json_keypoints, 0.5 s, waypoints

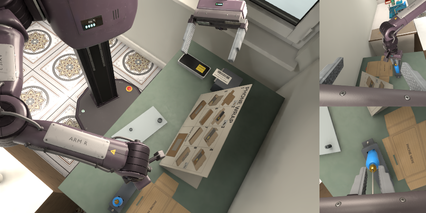R 560 -119 158, 1 3 -100, 100 6 1, 21. L 441 142 566, 58 -69 -42, -81 -43 -41, 110. Base. Camera 635 -167 974, -29 30 -91, 53 84 10
{"right": {"points": [559.5, -122.6, 278.4, 539.6, -120.0, 158.3, 580.6, -117.6, 158.6]}, "left": {"points": [370.8, 225.8, 617.0, 388.5, 114.6, 539.9, 493.2, 170.3, 593.1]}, "base": [0.0, 0.0, 0.000]}

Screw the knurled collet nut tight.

{"right": {"points": [561.0, -119.4, 263.6, 546.8, -121.4, 143.6, 574.7, -118.1, 143.5]}, "left": {"points": [370.8, 225.0, 617.1, 388.5, 113.8, 540.0, 493.2, 169.5, 593.3]}}
